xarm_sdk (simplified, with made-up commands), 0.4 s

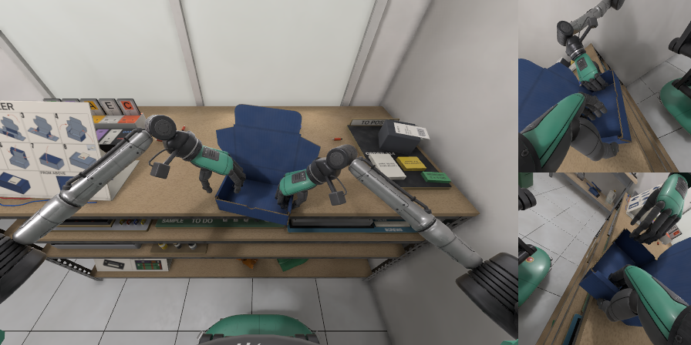R 437 -96 844, -1 -6 -100, 13 99 -6, 3, tips 16 41 122, 21 60 124, 3 58 124, -12 57 121, -27 59 108. L 445 101 919, 0 1 -100, -7 100 1, 60, tips 15 -9 124, 21 -84 125, 4 -84 125, -12 -85 122, -28 -87 109. Base. Head 0 42. Camera 120 0 1334, 68 0 -73, 0 -100 0
right.set_servo_cartesian([436.7, -96.2, 844.1, -176.5, -0.1, 172.6])
right.set_gripper_position(29)
right.move_thumb(16.4, 40.8, 122.3)
right.move_index(20.8, 59.8, 123.8)
right.move_middle(3.2, 58.3, 124.4)
right.move_ring(-12.1, 56.7, 120.9)
right.move_little(-27.1, 59.4, 108.5)
left.set_servo_cartesian([445.1, 101.4, 918.6, 179.4, 0.2, -176.2])
left.set_gripper_position(530)
left.move_thumb(15.3, -9.5, 124.3)
left.move_index(20.7, -84.5, 125.1)
left.move_middle(4.2, -84.3, 125.1)
left.move_ring(-12.3, -84.7, 121.7)
left.move_little(-27.9, -87.3, 109.4)
base.move(0.0, 0.0, 0.0)
head.move(0.1, 42.0)

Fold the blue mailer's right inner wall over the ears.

right.set_servo_cartesian([464.3, -56.3, 842.8, -176.4, -0.1, 176.6])
right.set_gripper_position(0)
right.move_thumb(17.3, 66.8, 108.3)
right.move_index(20.6, 45.8, 117.8)
right.move_middle(4.1, 49.3, 120.2)
right.move_ring(-11.7, 53.3, 119.2)
right.move_little(-27.2, 59.4, 108.5)
left.set_servo_cartesian([468.5, 148.6, 922.1, 179.9, -0.1, -178.5])
left.set_gripper_position(533)
left.move_thumb(15.5, -9.4, 124.3)
left.move_index(20.7, -84.7, 125.1)
left.move_middle(4.2, -84.5, 125.1)
left.move_ring(-12.3, -85.0, 121.7)
left.move_little(-27.8, -87.3, 109.4)
base.move(-0.1, 0.0, 0.0)
